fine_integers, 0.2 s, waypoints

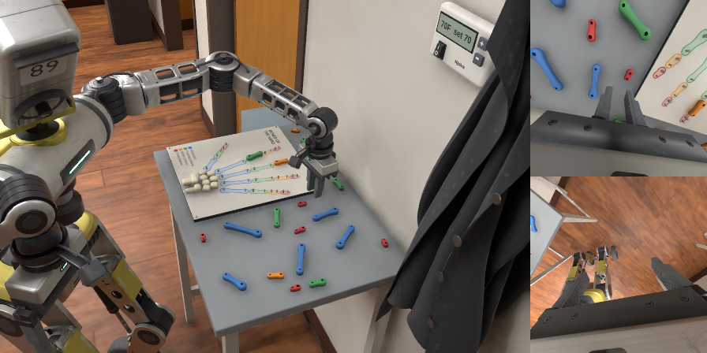R 265 -305 295, 0 0 -100, 0 -100 0, 110. L 540 337 60, -1 0 -100, -69 72 1, 22. Base. Camera 644 -665 910, -18 76 -63, 97 24 1
26464,-30473,29450,31415,-16,10,11000,53994,33668,6034,11650,-29102,-56,2232,0,0,0

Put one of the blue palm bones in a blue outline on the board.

26434,-30480,29479,31421,-17,7,11000,57186,31169,5634,11555,-29233,-38,2232,-9,-1,0
